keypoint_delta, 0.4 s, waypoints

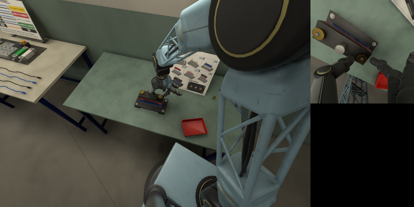R 35 669 462, 0 100 0, 97 0 23, 42, tips 0 -34 176, 30 122 159, 0 31 178, -30 122 159. Camera 821, 0 86 51, 100 0 0

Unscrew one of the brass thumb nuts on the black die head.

R500510499516500505484500498t500509500i500503497m500493500r500502498
